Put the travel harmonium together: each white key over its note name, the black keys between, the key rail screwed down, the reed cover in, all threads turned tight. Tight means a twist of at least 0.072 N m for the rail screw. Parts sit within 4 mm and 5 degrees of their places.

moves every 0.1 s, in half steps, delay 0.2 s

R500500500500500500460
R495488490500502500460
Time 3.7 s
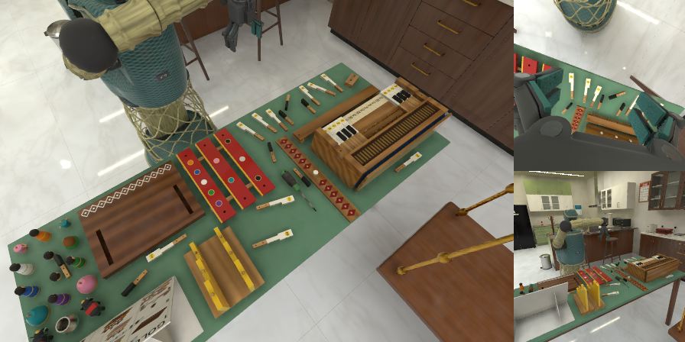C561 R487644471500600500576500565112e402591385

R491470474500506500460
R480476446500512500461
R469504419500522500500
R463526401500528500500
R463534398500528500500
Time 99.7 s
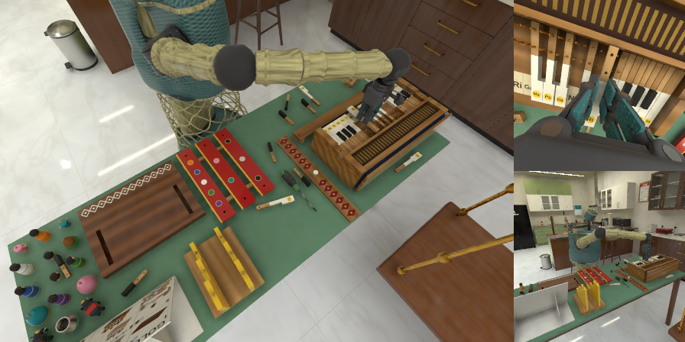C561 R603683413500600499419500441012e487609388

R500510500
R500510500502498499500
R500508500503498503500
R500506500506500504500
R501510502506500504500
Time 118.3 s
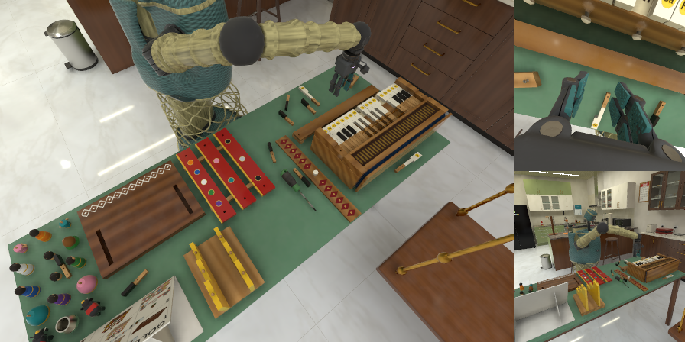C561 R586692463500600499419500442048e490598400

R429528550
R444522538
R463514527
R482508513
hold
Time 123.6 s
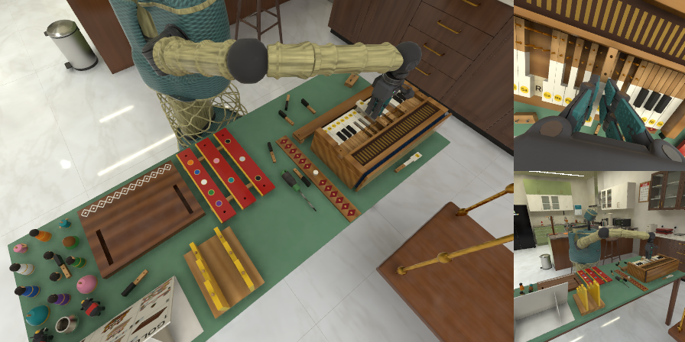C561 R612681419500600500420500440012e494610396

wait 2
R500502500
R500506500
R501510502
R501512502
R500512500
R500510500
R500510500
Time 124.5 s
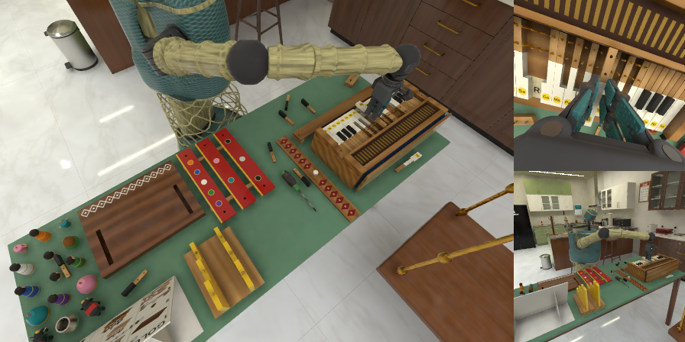C561 R612683419500600500420500440012e495611396

R500510500503500501500
R500510500
R502508499505500502500
R500508500506500504500
R500510500
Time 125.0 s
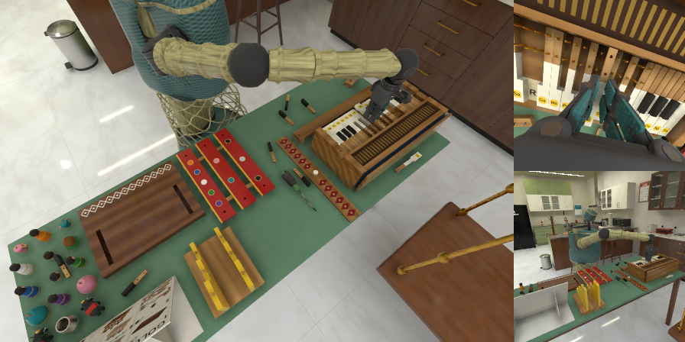C561 R612686419499600501420500440012e495613395

R500512500
R500508500
R500506500497500499500
R499504503494500496500
R499502503494500496500
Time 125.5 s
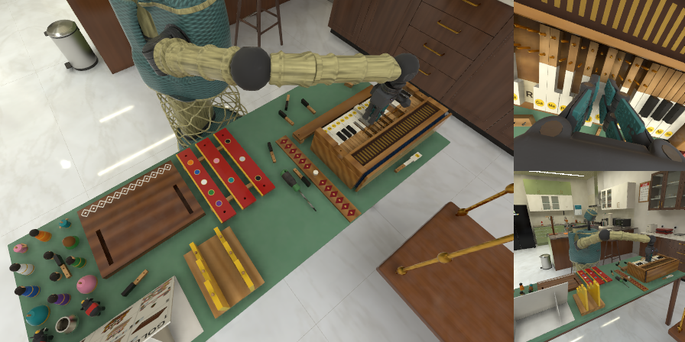C561 R612689419497600504420500440012e496615395

R498500501497500497500
R500500500
hold
hold
R500500500500500500510
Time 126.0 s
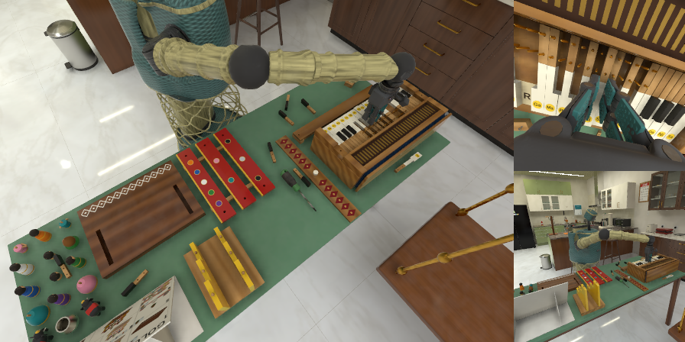C561 R612689419500600500420500440012e495614395

R500500500500500500507
hold
hold
hold
hold
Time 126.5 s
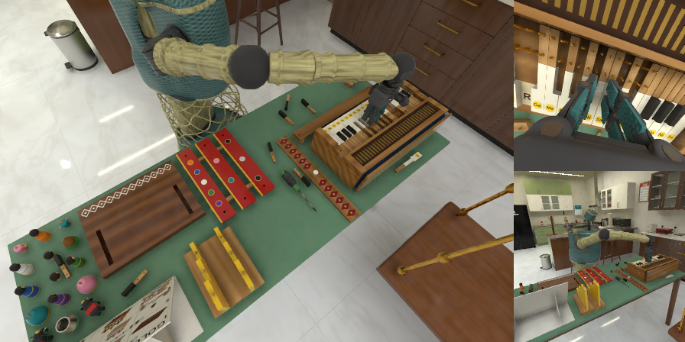C561 R612689419500600500420500440019e495614395

R496476501
R489456504
R471452509
R457466512
R461478510
R471488509
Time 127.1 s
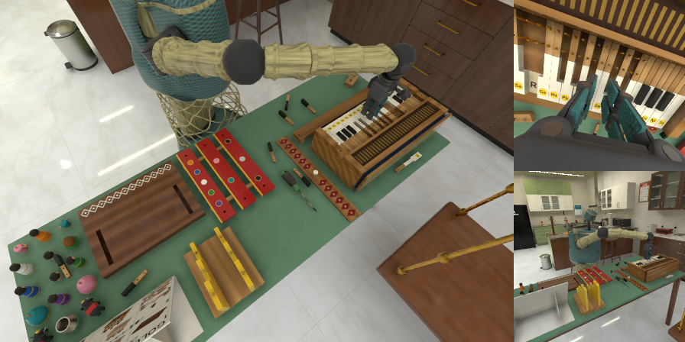C561 R608682420500600500420500440019e492609394

R485496506
R494498502
hold
hold
B500500501
B502500510
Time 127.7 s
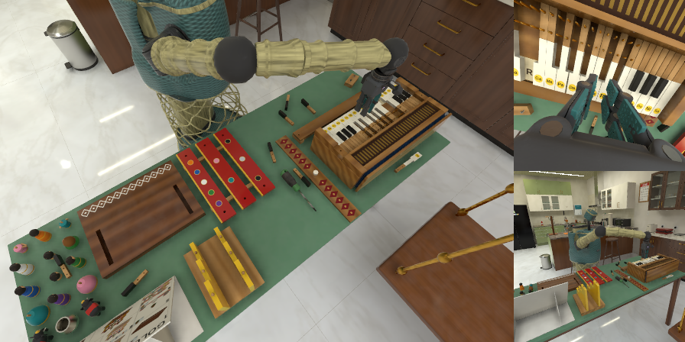C561 R603679421500600500420500440019e487605391

B506500526
R504502505 B510500542
B513501554
R503500503 B515501561
B514501560
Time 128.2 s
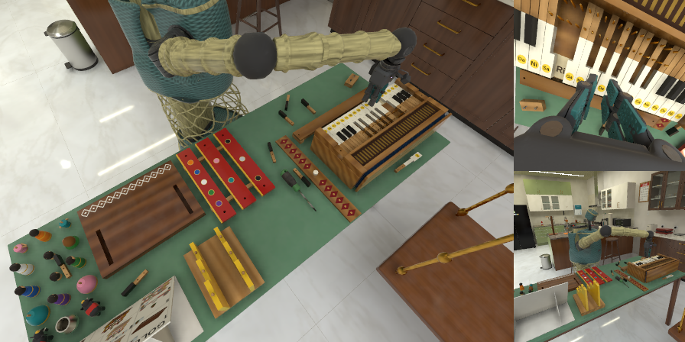C561 R615679438500600500426500433019e499605395

R500500502 B513501553
B510500541
R498498498 B506500524
hold
R498496494
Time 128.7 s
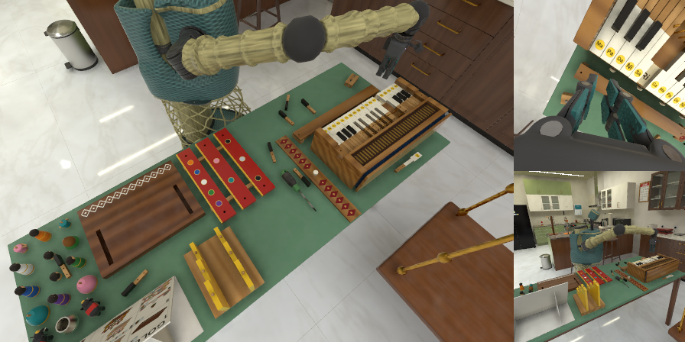C561 R636680475500600500440500420019e532605412

hold
R500500500
hold
hold
E499500
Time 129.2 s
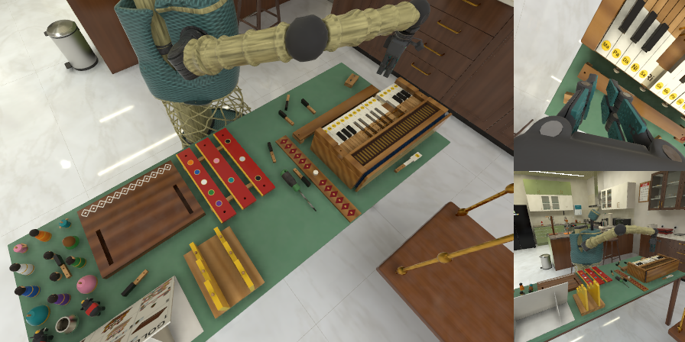C561 R636679475500600500441500419019e534605413

E483502
E455505
E425508
E408510
E412510
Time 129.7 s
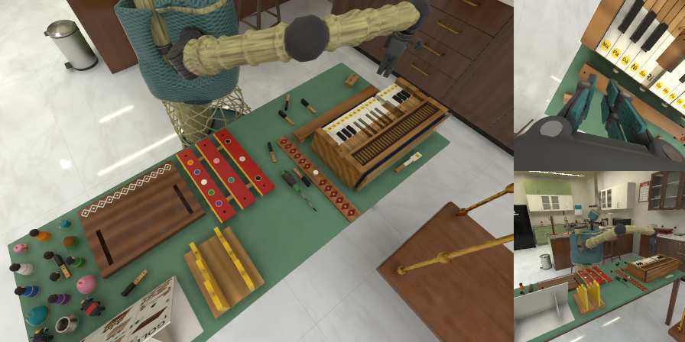C561 R636679475500600500441500420019e534605413

E437507
hold
hold
hold
hold
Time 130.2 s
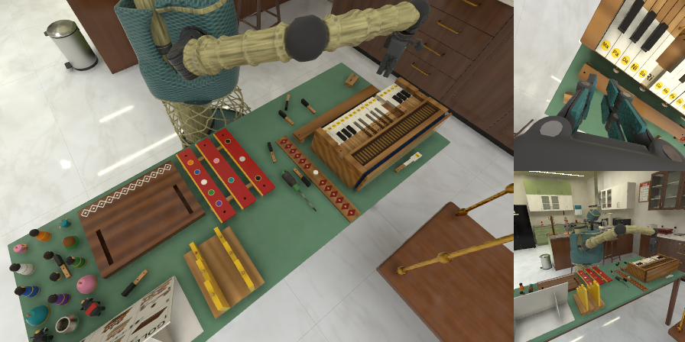C561 R636679475500600500441500420019e534605413

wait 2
R502476487
R504454467500502500500
R505454436500506500500
R508472409500510500500
R512486392500512500500
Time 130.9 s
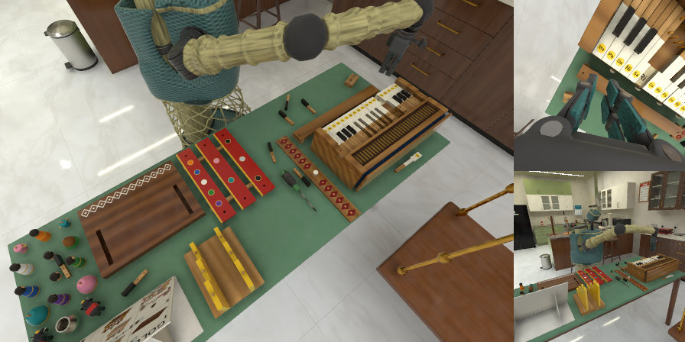C561 R636674472500600500440500420019e532604412

R512492392500512500500
R510492393500510500500
R512492392498510501500
R512492392498510501500
R512494392498512501500
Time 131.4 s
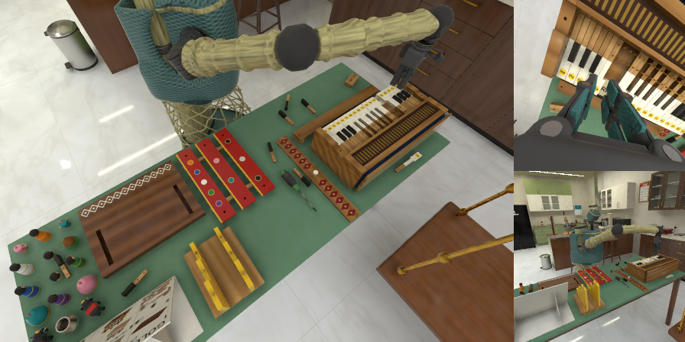C561 R639669444500600501432501426019e526605401

R512492392499512498500
R512492392499510498500
R509492392498510501500
R511492395498510501500
R511492402497510499500
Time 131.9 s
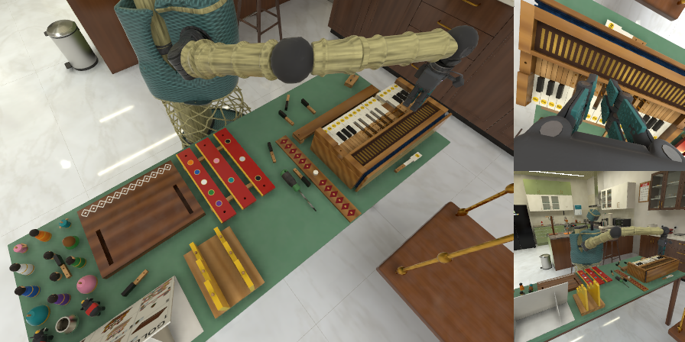C561 R643667414500600501425501434019e524609394

R510494412497510499500
R508496432
R505496455499502498500
R501496478
hold
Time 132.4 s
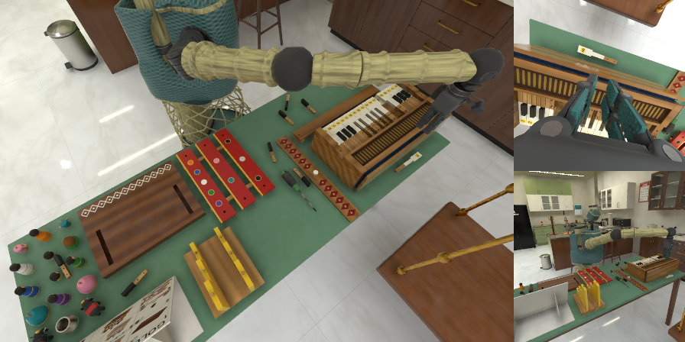C561 R645666388499600501420500440019e525614393

hold
hold
R501500502
hold
hold
hold
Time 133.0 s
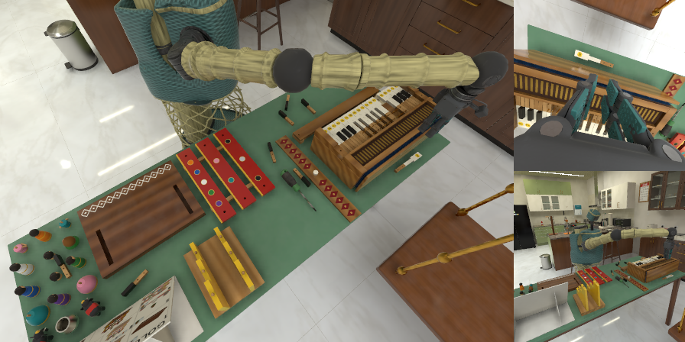C561 R646665385500600500420500441019e525615393

hold
hold
hold
hold
R501498502
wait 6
B504500500
B516500500
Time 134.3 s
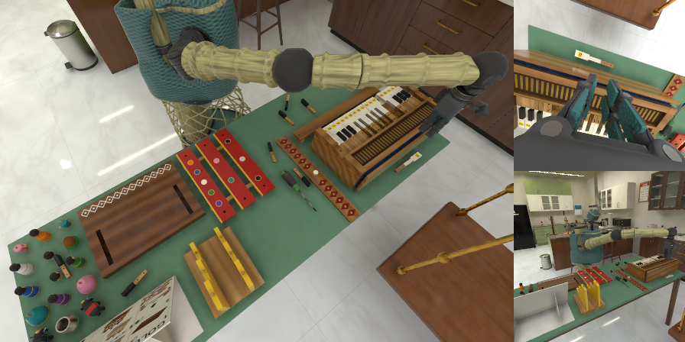C561 R646665386500600500420500441019e526615393

R503502501 B530500500
B539500501
B541500501
B536500501
B525500501
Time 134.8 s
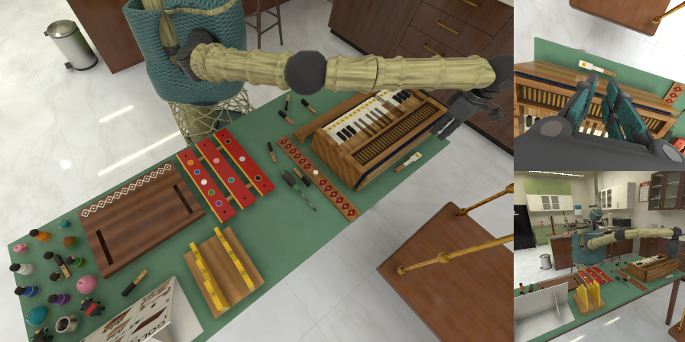C561 R657666382500600500419500441019e536615390

hold
hold
hold
hold
hold
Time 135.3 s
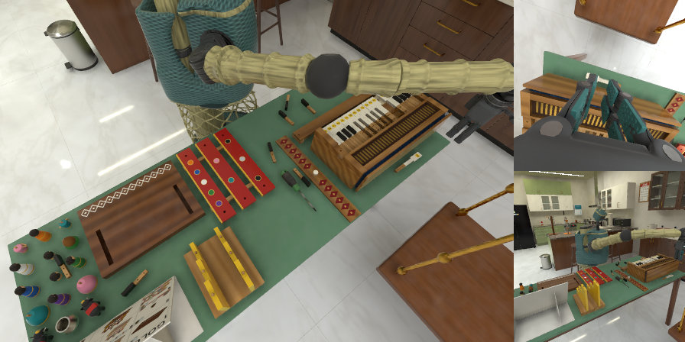C561 R667665380500600500420500440019e547615388

hold
hold
hold
hold
R496494500500506500500
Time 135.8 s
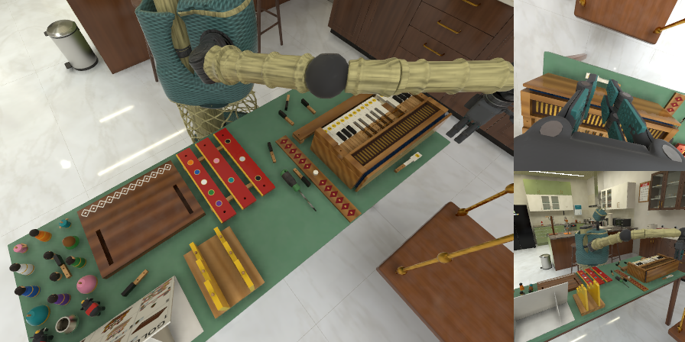C561 R667665380500600500420500441019e547615387

R488492500498516501500
R484512500497536507500
R484536500496554509529
R488552500496562509500
R486550499497564511500
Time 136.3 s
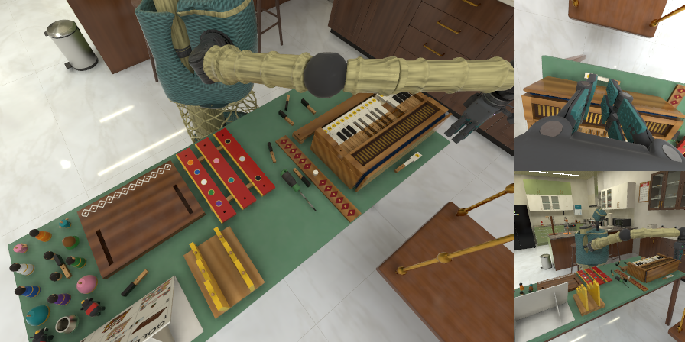C561 R665666380498600499412498453019e546614387

R484548500498564513500
R487550501500564512500
R488550503502564511500
R487550501502566511500
R487550501503566510500
